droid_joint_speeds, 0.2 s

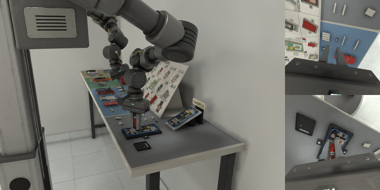R joints 64 -8 -114 93 -72 -27 151, 313 29 42, 1 0 -100, -66 75 0, 15. L joints 75 58 -122 136 -55 -57 -114, 338 347 133, 35 5 -94, -94 1 -35, 22. Torso joints 936. Base. Camera 106 -773 430, 27 92 -29, 96 -28 0

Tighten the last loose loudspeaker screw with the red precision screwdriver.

[0.22, -0.10, -0.30, 0.04, 0.30, 0.22, -2.08, 1.00, 0.01, -0.03, -0.01, 0.01, -0.03, 0.00, 0.05, 0.80, 0.000, 0.000, 0.000, 0.00]
